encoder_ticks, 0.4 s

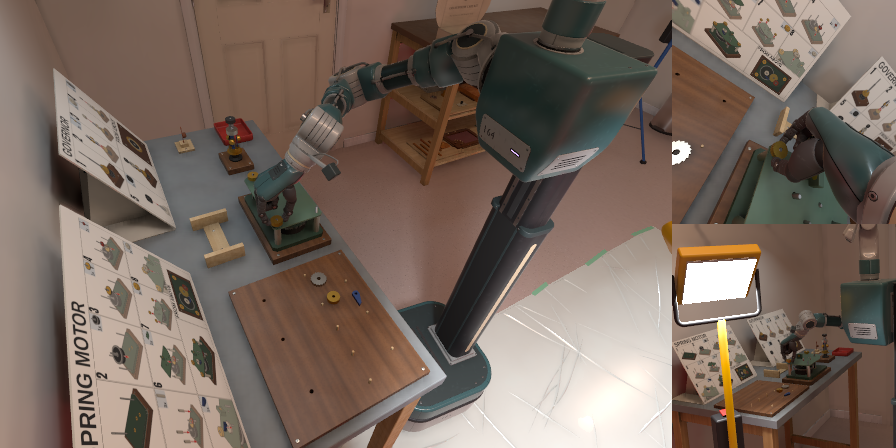R joints 46 47 -58 117 32 -79 56, 528 -125 95, 1 0 -100, 100 5 1, 12, tips 16 28 124, 15 65 125, 7 44 69, -10 41 62, -22 41 56. Torso joints 769. Base. Camera 658 472 671, -30 -65 -70, -93 36 7
2570,2585,1393,3380,2415,1150,2686,12,16,28,124,15,65,125,7,44,69,-10,41,62,-22,41,56,769,0,0,2048

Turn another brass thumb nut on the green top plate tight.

2571,2584,1393,3380,2415,1149,2687,19,8,24,125,22,68,126,7,44,69,-10,41,62,-21,41,55,769,0,0,2048
